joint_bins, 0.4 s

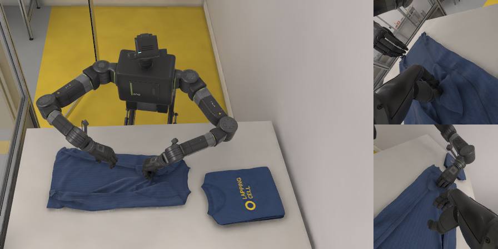R joints 96 41 -72 88 113 -80 -48, 516 -125 909, 0 0 -100, -9 100 0, 40, tips 15 19 124, 21 75 126, 4 75 125, -12 75 122, -28 77 109. L joints 90 41 -80 96 106 -65 -50, 500 86 823, 9 -1 -100, 14 99 0, 1, tips 16 -36 126, 22 -51 126, 4 -52 127, -12 -47 122, -28 -49 109. Torso joints 173. Base. Camera 1575 211 2465, -65 1 -76, -7 99 8

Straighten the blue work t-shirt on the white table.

128 128 128 128 128 128 128 108 128 128 128 128 128 128 128 128 128 128 128 128 128 128 128 135 128 133 128 132 120 132 0 128 128 128 128 128 128 128 128 128 128 128 128 128 128 128 128 128 128 128
